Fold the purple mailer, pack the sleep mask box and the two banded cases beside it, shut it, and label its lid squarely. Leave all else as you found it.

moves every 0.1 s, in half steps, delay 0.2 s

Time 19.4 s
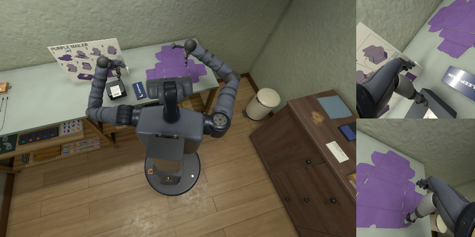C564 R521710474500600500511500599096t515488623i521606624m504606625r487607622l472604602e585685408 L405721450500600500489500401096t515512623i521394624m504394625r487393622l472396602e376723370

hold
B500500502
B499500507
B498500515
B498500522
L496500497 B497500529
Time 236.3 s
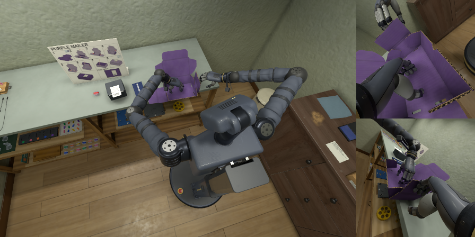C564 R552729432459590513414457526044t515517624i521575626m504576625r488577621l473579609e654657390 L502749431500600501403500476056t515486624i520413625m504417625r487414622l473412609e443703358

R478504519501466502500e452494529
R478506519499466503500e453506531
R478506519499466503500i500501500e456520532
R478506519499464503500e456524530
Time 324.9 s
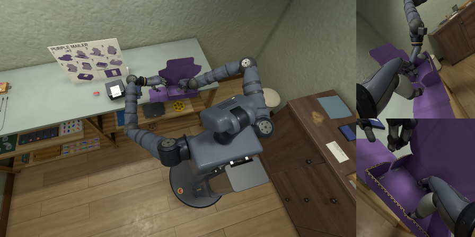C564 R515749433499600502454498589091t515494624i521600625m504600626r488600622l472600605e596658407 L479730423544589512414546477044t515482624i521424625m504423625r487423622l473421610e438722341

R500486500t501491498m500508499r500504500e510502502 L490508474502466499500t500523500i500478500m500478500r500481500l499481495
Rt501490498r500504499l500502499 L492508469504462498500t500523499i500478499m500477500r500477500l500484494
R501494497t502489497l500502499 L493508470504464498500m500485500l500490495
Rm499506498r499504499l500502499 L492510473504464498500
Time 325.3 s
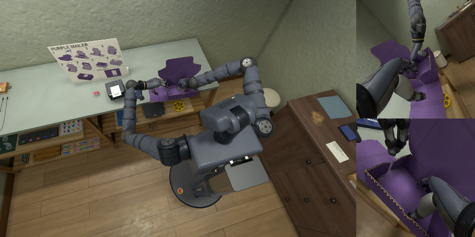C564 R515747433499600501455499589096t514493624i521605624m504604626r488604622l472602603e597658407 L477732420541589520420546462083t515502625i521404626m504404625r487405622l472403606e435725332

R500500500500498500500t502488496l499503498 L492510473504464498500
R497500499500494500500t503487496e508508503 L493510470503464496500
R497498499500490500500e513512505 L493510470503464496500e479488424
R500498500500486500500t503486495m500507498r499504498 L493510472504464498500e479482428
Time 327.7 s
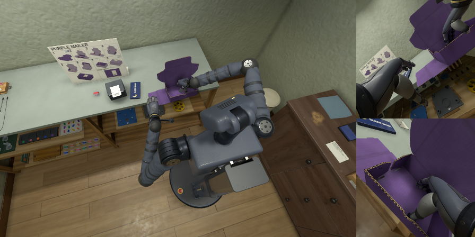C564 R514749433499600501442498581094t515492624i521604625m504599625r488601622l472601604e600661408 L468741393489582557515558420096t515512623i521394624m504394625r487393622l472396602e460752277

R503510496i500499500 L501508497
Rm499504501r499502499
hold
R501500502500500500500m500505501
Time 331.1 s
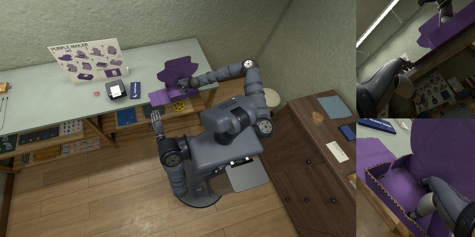C564 R515749433499600502441498581094t515492624i521601625m504602625r488602622l472601604e600662409 L470771386477539589510592462096t515512623i521394624m504394625r487393622l472396602e508755263

Rt504493498m500497502 L482498555
L489480534
L495464513
L499472503
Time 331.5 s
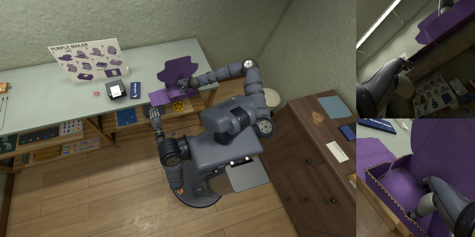C564 R514749433499600502441498581094t515492624i521601625m504602625r487601622l472601604e600662409 L466773398477536590509593465096t515512623i521394624m504394625r487393622l472396602e503760274

Rm500496501 L501490502
Rr500502500
hold
L498500501t500492502i500503501m500503500r500504500l500502501
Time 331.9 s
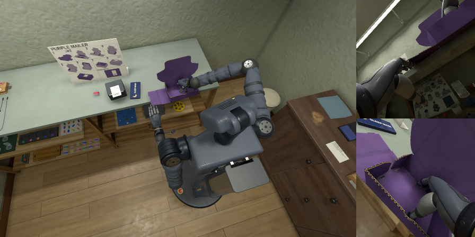C564 R514749433499600502441497581094t515492624i521601625m504602625r487601622l472601604e600662409 L465767399477537590509593464096t515512623i521394624m504394625r487393622l472396602e502760274

L499494503t500484501i500511501m500511499r500512500l500509504
L499484503t500485501i500511501m500511500l500508504
L497474504497512499500t500489500i500511500m500512500r500511500
Rt503494498 L493468503496526500500t500489500i500511500m500512500r500511500l500507503
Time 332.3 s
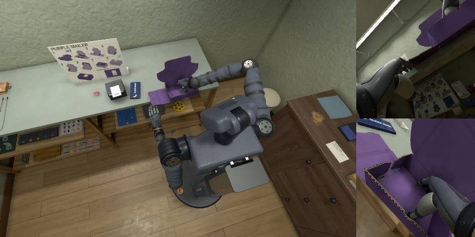C564 R514749433499600502441497581094t515492624i521601625m504602625r488602622l472601604e600662409 L465766399477537590509593464083t515501625i521403626m504402625r487401622l472402605e502760273

L491466504494534501500t500487500i500511500m500512500r500511500l500512503
L492464506493536499500i500511500m500512500r500511500l500516502
Rm500495501r500501499 L494466510493536499500t500497500i500505500m500505500r500510500l500507500
L496466511493536499500t500498500i500505500m500504500r500505500l500504500
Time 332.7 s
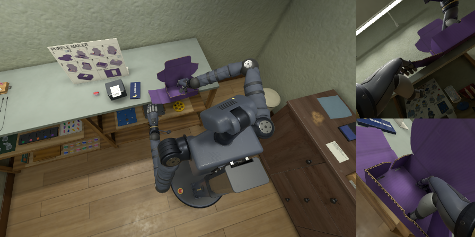C564 R514749433499600502441498581094t515492624i521601625m504602625r488602622l472601604e600662409 L465759399494540591502592460054t515486625i521416626m504418625r487415622l472414609e483757269

L495466513491536500500t500498500i500502500m500501500r500503500l500502500
L498468514488536503500t501483497i500509499m500505499
L499470516486536504500t502467491i500518497m500510498
Rt503495498 L501470517488536503500t499503500i501499500m500499500
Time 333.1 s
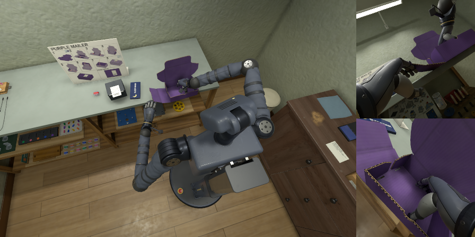C564 R514749433499600502441498581094t515492624i521601625m504602625r488601622l472601604e600662409 L465751401519545587490589456044t515482625i521423626m504423625r487422622l472421609e453746270

Rt503495499r500503499 L502470519489536505500
Rt504496499m500495502 L503472521487536506500t499520504m500493501
L504470522486534509500i500495500
Rt504497499 L507470523485532510500m500500501
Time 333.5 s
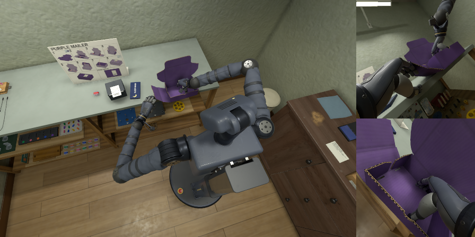C564 R514749433499600502441498581094t515492624i521601625m504602625r488601621l472601604e600662409 L466745404539553575475585453038t515478624i521426625m504424625r487423622l472421609e430728280

Rt504498499 L508472525484532512500m500501500
Rt504499500m500494501 L510472526485532514500
Rt504500500r499503500 L514474529485532514500
Rt504502501 L514476529485532516500
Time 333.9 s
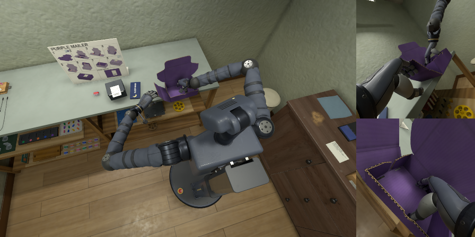C564 R514749433499600502441498581094t515493624i521601625m504602625r488602621l472601604e600662409 L468739408551565557456576453044t515483624i521424625m504424625r487423622l472421609e420712294

Rt504503501m500493502 L516476530487528515500
L520478528487522515500
Rr500501500 L522482527488518517500
R505528496m500492502 L520484528489518519500i500501500
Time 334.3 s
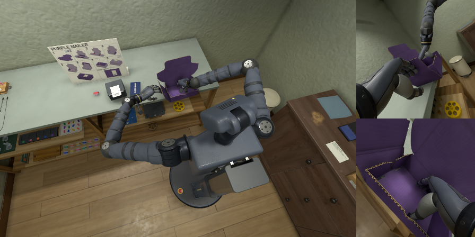C564 R515749433499600502441498581093t515493624i521601625m504603625r487603622l472601604e600662409 L472734413554575538438566457044t515483624i521423625m504425625r487423622l472421609e418706308

L522486527491520518500m500498501
Rt504503501r500500499 L521490525491520518500
Rm500491501 L522494523492518515500
L522494523493514514500
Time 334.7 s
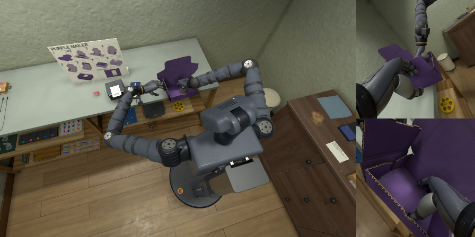C564 R515749433499600502441498581093t515493624i521601625m504603625r488603622l472601604e600662409 L476731417547585524424553462044t515483624i521423625m504424625r487423622l472421609e420703321

Rr499500500 L514498515
L503500507499502503500m500499500
Rm500490502
Rr500501500
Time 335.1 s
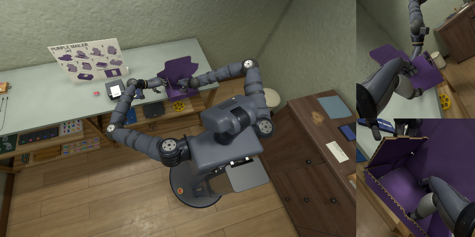C564 R515749433499600502441498581093t516493624i521601625m504602625r487602621l472601604e600662409 L480730420542589517417545467044t515483624i521424625m504424626r487423622l472421609e423700331

hold
hold
Rt503503501r500501500 L502504504
Rm500489502 L502506504
Lm500499499
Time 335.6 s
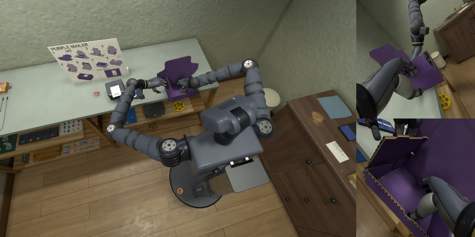C564 R515749433499600502441498581093t516493624i521601625m504602625r487602622l472601604e600662409 L479730420542589517417545467044t515483624i521424625m504424626r487423622l472421609e423700331

L500504504
Rm500489501
hold
L510504506m500499501
L528508513
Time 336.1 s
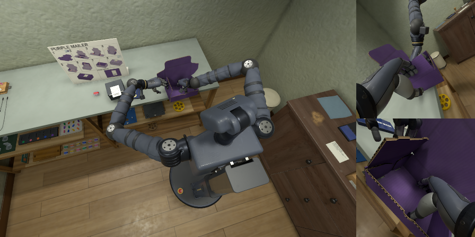C564 R514749433499600502441498581093t515493624i521601625m504602625r487602622l472601604e600662409 L480730420542589517417546467044t515483624i521424625m504424624r487423622l472421609e423700331

L542514518
Rm500488501 L544522519501500497500
L539526517i500496501
L527526516498500501500i500495501
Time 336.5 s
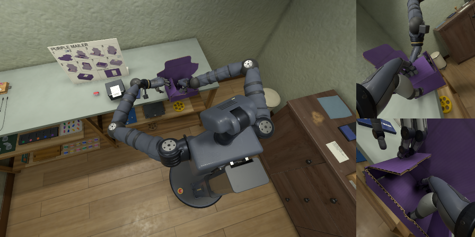C564 R514749433499600502441498581093t515493624i521601625m504602625r487602622l472601604e600662409 L486732422542589517417546467042t515483624i521427625m504424625r487423622l472421609e424701333

Rt503503501 L518524514m499499501
L506524508500500500500i499500500
L502528504501500497500i500501500
Rm501489502 L500532504
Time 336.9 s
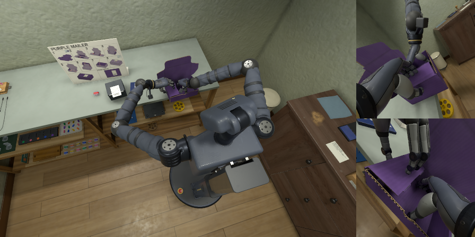C564 R514749433499600502441498581093t515493624i521601625m504601625r487601622l472601604e600662409 L491736425543589517417546467046t515484624i521422626m504423625r487423622l472421609e427703337

L500532504
Rr501502500 L502532504499500503500t500498500m501501500
Rt502503500 L502528504497500504500i500501500
Lt500497500
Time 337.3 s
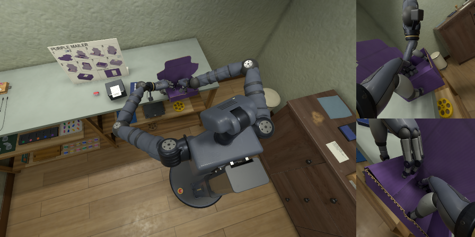C564 R515749433499600502441498581093t516493624i521601625m504601625r488601622l472601604e600662409 L491741425544588518418547468046t515484624i521423626m503423626r487423622l472421609e427706337

Rr500501499 L501510502
hold
Rm500489502 Lt500496500m500502500
Rr499501500 L499504503t501493499i500504499m500503499r500506500l500506500
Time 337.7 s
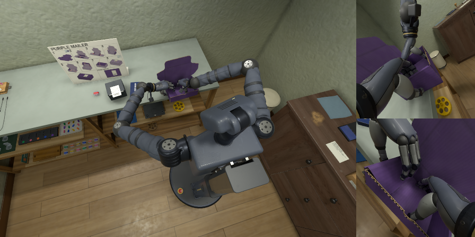C564 R515749433499600502441498581093t516493624i521601625m504601625r488602622l472601604e600662409 L491743425542589517417546467046t515484625i521423626m504423626r487423622l472421609e428707337

L496500502499500503500t501492499
L494498501498500505500i500504499m500503499
L492498502496500506500t501493499m500503499r500502499
L492502502496500506500i500504500r500503499l500501500
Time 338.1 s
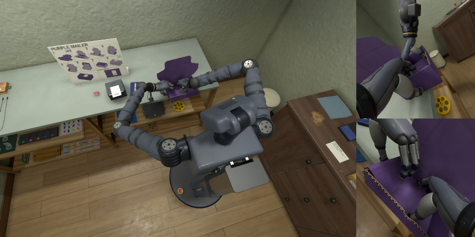C564 R514749433499600502441498581093t515493624i521601625m504601625r488602622l472601604e600662409 L491743425541590517417544467042t515482624i521425625m504424625r487426622l472427609e428707337

Rt501504501 L494506501497500508500m500504500
L494508501497500508500t500496500i500504500r500502499l500501500
L492506502496500506500i500504500l500502500
L494506501496500506500t500495500i500505500m500503500
